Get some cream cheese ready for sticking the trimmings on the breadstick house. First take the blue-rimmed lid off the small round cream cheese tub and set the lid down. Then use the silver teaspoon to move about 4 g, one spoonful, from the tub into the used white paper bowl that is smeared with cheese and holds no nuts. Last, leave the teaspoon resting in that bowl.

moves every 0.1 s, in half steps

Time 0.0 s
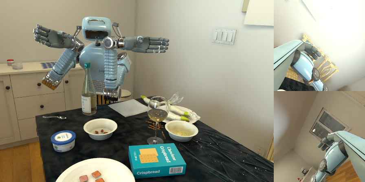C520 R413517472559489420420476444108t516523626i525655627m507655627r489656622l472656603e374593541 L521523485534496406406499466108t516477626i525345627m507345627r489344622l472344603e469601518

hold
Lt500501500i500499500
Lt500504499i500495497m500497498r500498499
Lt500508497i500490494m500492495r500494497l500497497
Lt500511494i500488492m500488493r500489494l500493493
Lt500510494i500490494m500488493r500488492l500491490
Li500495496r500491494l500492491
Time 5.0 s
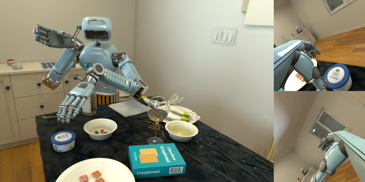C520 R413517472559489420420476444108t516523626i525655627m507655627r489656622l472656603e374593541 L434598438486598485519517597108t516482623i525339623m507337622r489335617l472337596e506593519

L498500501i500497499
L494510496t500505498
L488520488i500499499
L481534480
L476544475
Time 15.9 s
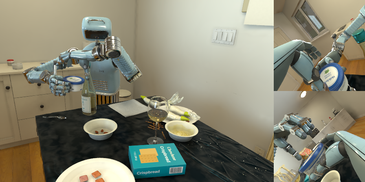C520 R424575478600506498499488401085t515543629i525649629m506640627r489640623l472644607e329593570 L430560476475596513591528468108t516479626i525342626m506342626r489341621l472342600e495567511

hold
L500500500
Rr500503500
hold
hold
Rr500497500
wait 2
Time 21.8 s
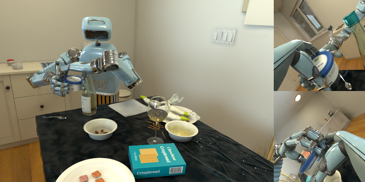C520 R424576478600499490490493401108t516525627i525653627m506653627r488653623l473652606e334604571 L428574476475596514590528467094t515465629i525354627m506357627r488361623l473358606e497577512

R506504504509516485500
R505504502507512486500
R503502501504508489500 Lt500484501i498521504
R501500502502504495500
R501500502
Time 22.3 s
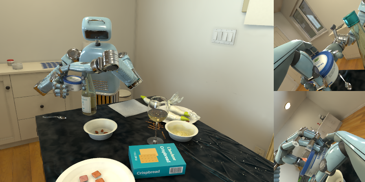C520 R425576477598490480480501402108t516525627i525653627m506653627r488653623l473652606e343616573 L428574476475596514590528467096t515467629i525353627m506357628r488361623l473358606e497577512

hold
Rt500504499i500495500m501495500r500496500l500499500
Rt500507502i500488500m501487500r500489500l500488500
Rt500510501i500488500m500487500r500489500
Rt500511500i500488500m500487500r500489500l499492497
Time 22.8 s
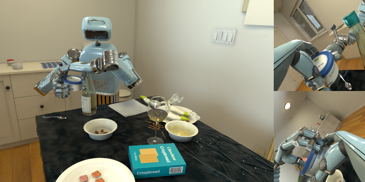C520 R425577477598490480480501402090t516534628i525641627m507640627r489642623l473640607e343616573 L428574476475596514590528467097t515468629i525353627m506357628r488361623l473358606e497577512

Rt500511499i500495500m500494500r500490500
Rt500507500i500501501m500494501r500496500l499496499
Rt500504503i500497501m500498501r500495500l500495500
Rt500507500i499489501m500495500
Rt501516498i499482501m500490500
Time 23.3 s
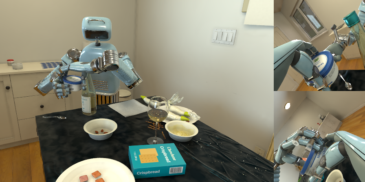C520 R425577478598490480480500402087t515536628i525640627m507638627r489633623l473635606e343616573 L428574476475596514590528468097t515468629i525353627m506357628r488361623l473358606e497577512

Rt501520498i499479501m500488500 Lt500483502i499523504m501510501
Ri499480501
Rt502518500
Ri498477501m499486500
Rt502516500
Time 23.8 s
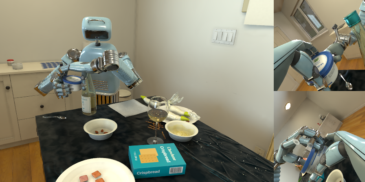C520 R425577478598490480480500402085t515539627i525642627m507640627r489632623l473635606e343616573 L428573476475596514590529468096t515467629i525354627m506357628r488361623l473358606e497577512

hold
hold
L502496504499502503500
L502494504500502504500
L502490506502502506500t501485502i498521504m501509501
L504484505503502507500
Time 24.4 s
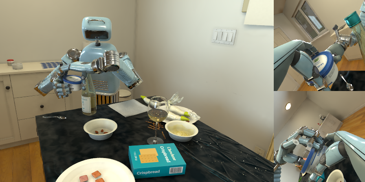C520 R425576478598490480480500402085t516539627i525642627m507640627r489632623l473635606e344616573 L428573476472595515590531469095t515467629i525354628m506357628r488362623l473358606e497577512

L505480502502502510500
L505478502502502510500
L505468502
Rt500518503i499475501m500483500r500497500l500497500 L505466502499500498500t501483502i500515502m501505500r500500499
Rt500519502 L503464501497500493500
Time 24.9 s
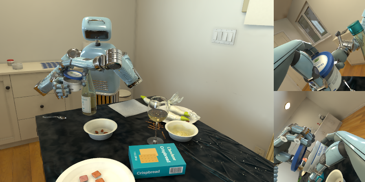C520 R425577477598490480480501402084t516540628i524642627m506640627r489632623l473634606e343616573 L429566476468593516588536469093t515465630i525354628m506358628r488362623l473358606e497575512

R501498502 L503464501495500489500
L503470501496500491500t501485501
L503478501498500494500
hold
L500496500
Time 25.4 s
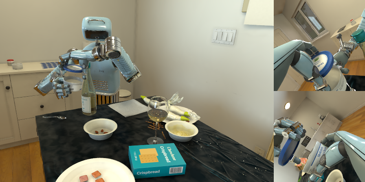C520 R425577477598490480480501402083t516540628i525640627m506638627r489629623l473632606e343616573 L430560476474596514590529468093t516463630i526352627m506356627r488360622l473358606e495568510

hold
hold
hold
hold
hold
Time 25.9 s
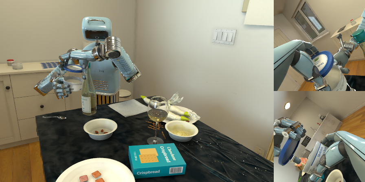C520 R425577477598490480480501402083t516540628i525640627m506638627r489629623l473632606e343616573 L430560476474596514590529468093t516463630i526352627m506356627r488360622l473358606e494567510

hold
hold
L523490499498488496500e534496507
L549484498499476494500
L576492500499470494500
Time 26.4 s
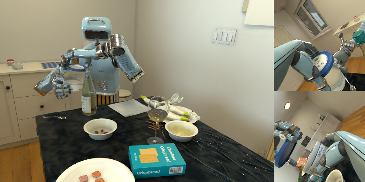C520 R425577477598490480480501402083t516540628i525640627m506638627r489629623l473632606e343616573 L435558475476596511593526476093t516463630i526352627m506356627r488360622l473358606e501567512

L591504500499466492500
L597518504501466491500
L597530508501466493500
L594542510503466492500
L588552512503468492500
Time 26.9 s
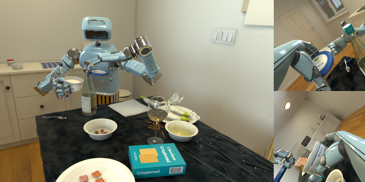C520 R425577477598490480480501402083t516540628i525640627m506638627r489629623l473632606e343616573 L461565476480598504598519508093t516463630i526352627m506356627r488360622l473358606e527574526

R506500499499502498500 L581562515502468490500
R511500495498502496500 L573570518502468490500
R517500493499502492500 L565578520503468492500
R522500490498504490500 L558584523505468491500
R526500489498506490500e548530495 L552588524505468491500
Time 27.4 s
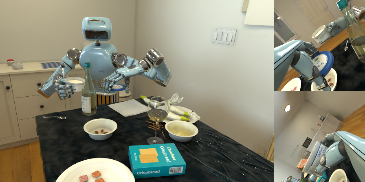C520 R429577476597485479478501402083t516540628i525640627m506638627r489629623l473632606e350621572 L481585481487599501591512539093t516464630i526352627m506356627r488360622l473358606e546583549

R526500489497504488500 L545592524505470491500
R526502489495504489500 L538596523506470489500
R524502490496504491500 L531596521506470489500
R518500492499502492500 L522588516505472491500e513528560
R513500494499502494500 L511580510504476494500
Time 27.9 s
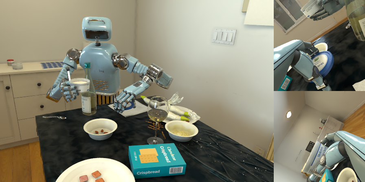C520 R435577473594476476476500403083t516540628i525640627m506638627r489629623l473632606e363627571 L491610486494600503576502565093t516464630i526352627m506356627r488360622l473358606e552594569

L504564505502486495500
L501550502501496497500
L498542501
L498540501t500489501i499514503m500505501
L500524500t500496500i499505501m500502500r500501500
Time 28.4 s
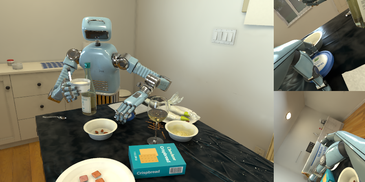C520 R436577472594474476475500403083t516540628i525640627m506638627r489629623l473632606e365628571 L491625487496600504572500569093t516464630i526352627m506356628r488360622l473358606e551600574

Lt500501500i500499500m500499500r500499500l500499500
Lt500502497i500497500m500497500r500497500l500497500
Lt500501498r500497500
Ll500498500
Lt501498499i500501501l500499500
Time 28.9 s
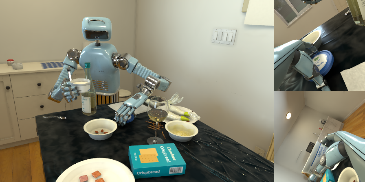C520 R436577472594474476475500403083t516540628i525640627m506638627r489629623l473632606e365628571 L492626487496600504572500569104t515470627i526346626m506351627r488356622l472354606e551600574

Lt500500498i500502501
Lt500503498
Lt499505496i500503502
Lt500507499i499498500m500494500r500489500l500491497
Lt500512499i499491497m500488497r501483498l500487494
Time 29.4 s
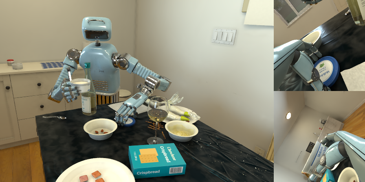C520 R436577472594474476475500403083t516540628i525640627m506638627r489629623l473632606e365628571 L492626487496600504572500569104t516470626i526348628m506351628r488353622l472351605e551600574

Lt500512499i499492497
hold
Lt500507498l500499499
Lm500499500
hold
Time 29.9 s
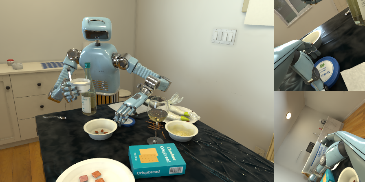C520 R436577472594474476475500403083t516540628i525640627m506638627r489629623l473632606e365628571 L492626487496600504572500569108t516482625i525340625m506340625r489339620l472341599e551600574

hold
L501472502t500498500r500501501l500501501
L498442501t500495502i500503502m500502501
L495420498499506503500t500497501i500501501m500501500
L491410493499512507500t500494502i500504502m500503501
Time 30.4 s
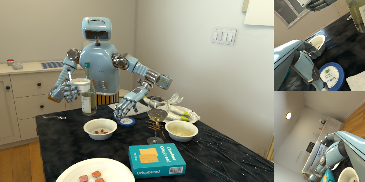C520 R436577472594474476475500403083t516540628i525640627m506638627r489629623l473632606e365628571 L491615487496600503573501568108t516479626i525342626m506341625r489340621l472341600e552596571

L486404487497516508500t500502499i500499499m500500501
L478402484497516508500i500499499
L472402480499514507500i500498499m500499500
L466406477499514507500
L461410475499514507500t500501500
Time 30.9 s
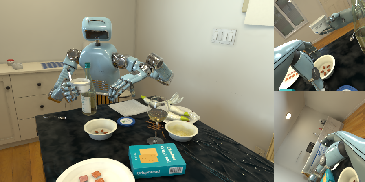C520 R436577472593474475475500403083t516540628i525640627m506638627r489629623l473632606e365628571 L484589481489599503582507556108t516480625i525341625m506341626r489340621l472341600e550583556

L457412475496514506500
L448414476496514506500
L442416477499516507500
L434424478499516507500
L426430480496516506500
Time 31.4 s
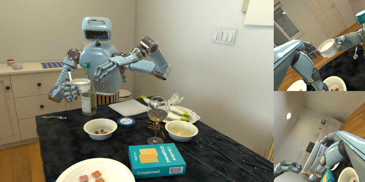C520 R436577472593474475475500403083t516540628i525640627m506638627r489629623l473632606e365628571 L470566475485599504589512543108t516481626i525341625m506341626r489340621l472341600e540569538

L417440484496518506500
L409454487498518505500
L403474492498520505500
L403492498498520505500
L424520500500520504500
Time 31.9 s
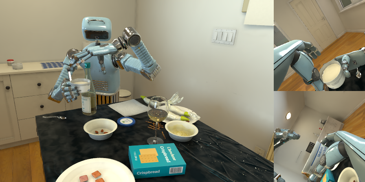C520 R436577472593474475475500403083t516540628i525640627m506638627r489629623l473632606e365628571 L444556471482598506595516525108t516481626i525341625m506341626r489340621l472341600e521566521

L452542501500518504500
L478550501499510503500
L494550501
L499550503
L501546502
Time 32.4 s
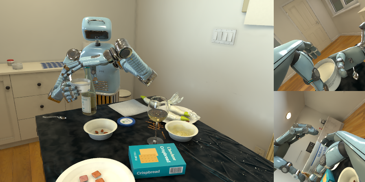C520 R436577472594474476475500403083t516540628i525640627m506638627r489629623l473632606e365628571 L438569471481598508597517517108t516481626i525341625m506341626r489340621l472341600e518574520

L501526502
L500508500
hold
Lt500495501i500506502m500507502r500506502l500504504
L501498502t500488502i500512502m500513501r500512502l500508506
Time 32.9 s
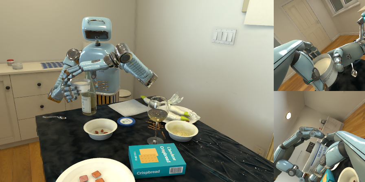C520 R436577472594474476475500403083t516540628i525640627m506638627r489629623l473632606e365628571 L438573471481598508597518517108t516480626i525343626m506343626r489342621l472342601e519577521

Lt500489501i500511502m500512501r500512501l500509505
Lt500494500i500513500m500512500r500512500l500507502
Lt500496502i500512500m500513500r500512500l500512500
Lt500488500i500501500m500504500r500511500l500511500
Lt500488499i500496500m500497500r500505500l500504499
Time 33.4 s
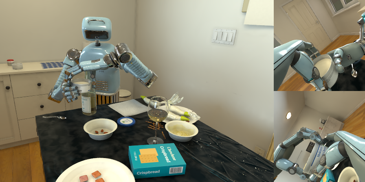C520 R436577472594474476475500403083t515540628i525640627m506638627r489629623l473632606e365628571 L438573471481598508597518517091t516467629i525359627m506360627r489363622l472361607e518577521

Lr500503500l500502499
Lt501499501i500508501m500507500r500501500
Lt500497503i499515502m500512501r500502501
Lt500492503i499517502m500513501r500503501
Li499512502m500509501r500502500
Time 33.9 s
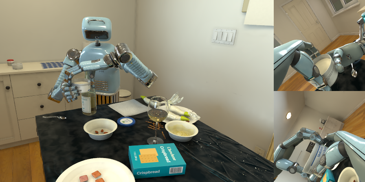C520 R436577472594474476475500403083t516539628i525640627m506638627r489629623l473632606e365628571 L438573471481598508597518517089t516464629i525359627m506359627r489363623l472363606e518577521

Lt500491501
Lr500502500
hold
Rt501515501i499482501m500489500
Rt500505501i500494501m500496500
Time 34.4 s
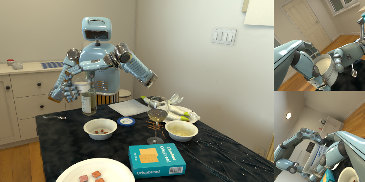C520 R436577472594474476475500403084t516539628i525640627m506639627r489629623l473632606e365628571 L438573471481598508597518517088t516463629i525359627m506359627r489365623l472363606e518577521

Rt500500501i500501500m500501500r500501500l500501500
Rt500499500i500503500m500503500r500504500l500504500
Rt500495499i500505500m500505500r500506500l500505500
Rt500486497i500513500m500515499r500524500l500518500
Rt501483496i500514500m500516499l499522494
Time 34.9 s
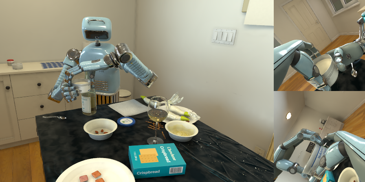C520 R436577472594474476475500403099t515532628i525649627m506647628r489640624l472642607e365628571 L438573471481598508597517517086t516463630i525360628m506360628r489365623l472363606e519577521

Rt501488498i500508500m500510500r500515499l499515494
Rt501496500i500501500m500502500r500505499l500503499
Rt500501501i500498500m500498500
Rl501499501
Rt500501500
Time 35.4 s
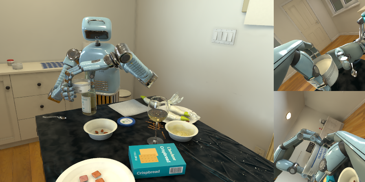C520 R436577472594474476475500403108t516522626i525655627m507655627r489656623l472655603e365628571 L438573471481598508597517517086t516463630i525360628m506360628r489365623l472363606e519577521

hold
hold
R498500501
R487502506
R469504509
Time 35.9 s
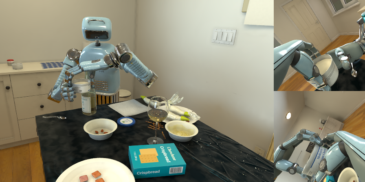C520 R435577472594474476475500403108t516523626i525655627m506655627r489656623l472656603e364628572 L438573471481598508597518517086t516463630i525360628m506360628r489365623l472363606e519577521

R450506515
R432508519 L499498498500498500500
R424508522e430484541 L505492487500490500500
R428508520e432480540 L508486473500480500500
R444506516e451484532 L503488457500472500500
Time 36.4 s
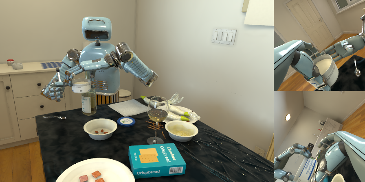C520 R417579477594474475475500403108t516523626i525655627m506655627r489656623l472656603e348625581 L439572468480598507595518525086t516463630i525360628m506360628r489365623l472363606e519576521

R461506510e468490522 L494498446500468500500
R481502506e483494512 L487508440500466500500
Re495498504 L480518439500464500500
L474532439498464501500
L469542439498466501500
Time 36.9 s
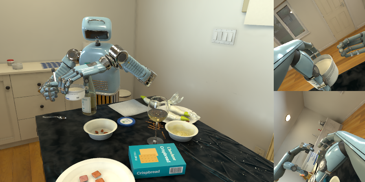C520 R412580478594474476475500403108t516523626i525655627m506655627r489656623l472656603e344624584 L435576451479598501582517554086t516463630i525360628m506360628r489365623l472363606e517575519

L466554441498466501500
L467562443497466499500
L469572448497466499500
L469576453498466501500
L472580460498466501500
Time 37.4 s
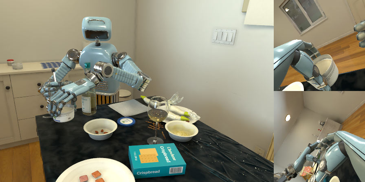C520 R412580478594474475475500403108t516523626i525655627m506655627r489656623l472656603e344624584 L426594436481598494561517577086t516463630i525360628m506360628r489365623l472363606e508582517

L477582466498466501500
L484578478498470501500
L491570489497474499500e481538506
L497556497497484499500e490528507
L498548501
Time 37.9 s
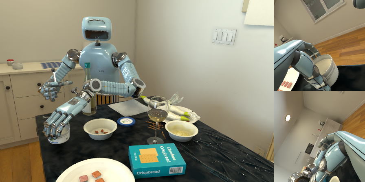C520 R412580478594474476475500403108t516523626i525655627m506655627r489656623l472656603e344624584 L423614430483598489540517590086t516463630i525360628m506360628r489365623l472363606e502592518

L500544500
L501542502t500495501i500507501m500504500
L499524503t500498500i500502500m500501500
Lt500501500i500499500m500499500r500499500l500499500
Lt500504498i500496500m500496500r500496500l500496500
